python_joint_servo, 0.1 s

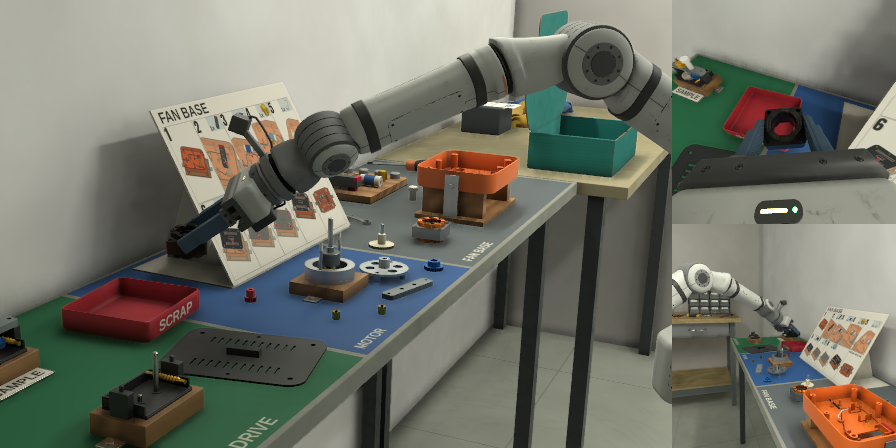R joints -51 51 62 -39 17 -140, 632 651 111, 64 50 -59, 66 -74 8, 54. Torso joints 362. Camera -414 1533 498, 64 -72 -26, -74 -67 2
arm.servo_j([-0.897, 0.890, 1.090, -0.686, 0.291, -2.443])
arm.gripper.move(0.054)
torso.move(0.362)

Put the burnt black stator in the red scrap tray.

arm.servo_j([-0.925, 1.060, 0.789, -0.578, 0.414, -2.485])
arm.gripper.move(0.044)
